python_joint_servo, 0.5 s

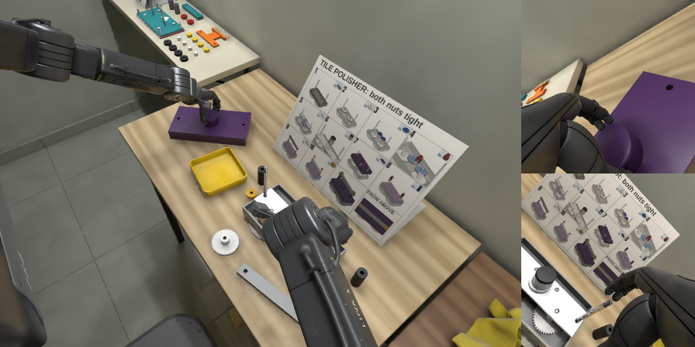R joints 38 39 -73 112 13 -71 68, 459 -94 191, -1 0 -100, 99 12 -1, 72, tips 13 -3 104, 20 81 105, 6 81 105, -8 34 55, -18 33 50. L joints 35 46 -65 52 26 -28 68, 544 454 63, 2 -1 -100, -88 -48 -1, 58, tips 13 -6 105, 21 -75 105, 5 -76 105, -9 -35 48, -18 -35 43. Torso joints 941. Base. Camera 213 -239 724, 38 49 -79, 80 -60 0
right.servo_j([0.660, 0.673, -1.281, 1.950, 0.231, -1.237, 1.182])
right.gripper.move(0.072)
right.move_thumb(0.013, -0.003, 0.104)
right.move_index(0.020, 0.081, 0.105)
right.move_middle(0.006, 0.081, 0.105)
right.move_ring(-0.008, 0.034, 0.055)
right.move_little(-0.018, 0.033, 0.050)
left.servo_j([0.608, 0.794, -1.132, 0.913, 0.455, -0.494, 1.191])
left.gripper.move(0.058)
left.move_thumb(0.013, -0.006, 0.105)
left.move_index(0.021, -0.075, 0.105)
left.move_middle(0.005, -0.076, 0.105)
left.move_ring(-0.009, -0.035, 0.048)
left.move_little(-0.018, -0.035, 0.043)
torso.move(0.941)
base.move(0.000, 0.000, 0.000)

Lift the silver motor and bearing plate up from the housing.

right.servo_j([0.659, 0.262, -1.322, 1.455, 0.085, -1.190, 1.275])
right.gripper.move(0.071)
right.move_index(0.020, 0.080, 0.105)
right.move_middle(0.006, 0.080, 0.105)
right.move_little(-0.018, 0.033, 0.049)
left.servo_j([0.508, 1.103, -1.166, 1.663, 0.328, -0.678, 1.228])
left.gripper.move(0.067)
left.move_thumb(0.013, 0.000, 0.105)
left.move_index(0.020, -0.079, 0.105)
left.move_middle(0.005, -0.079, 0.105)
left.move_ring(-0.009, -0.034, 0.054)
left.move_little(-0.018, -0.033, 0.048)
